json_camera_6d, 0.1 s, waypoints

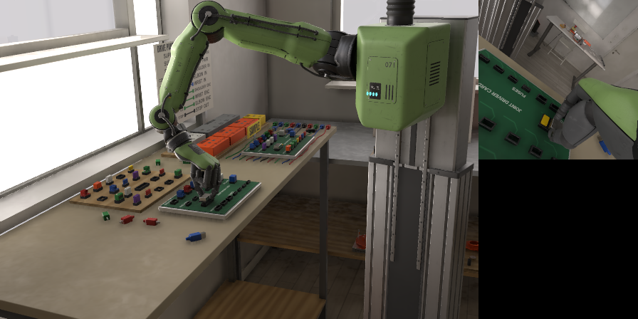R -83 89 1405, 5 98 20, 90 4 -43, 5, tips 16 33 124, 17 61 125, 6 45 63, -10 43 55. Base. Camera 545, -4 -95 -30
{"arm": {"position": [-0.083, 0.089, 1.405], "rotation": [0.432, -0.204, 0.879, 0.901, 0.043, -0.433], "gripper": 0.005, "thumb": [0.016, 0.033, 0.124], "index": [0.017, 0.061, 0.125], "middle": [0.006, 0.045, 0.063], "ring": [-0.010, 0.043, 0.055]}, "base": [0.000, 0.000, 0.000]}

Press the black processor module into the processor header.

{"arm": {"position": [-0.084, 0.092, 1.407], "rotation": [0.430, -0.215, 0.877, 0.901, 0.039, -0.432], "gripper": 0.000, "thumb": [0.019, 0.046, 0.120], "index": [0.018, 0.047, 0.120], "middle": [0.006, 0.045, 0.063], "ring": [-0.010, 0.042, 0.056]}, "base": [0.000, 0.000, 0.001]}
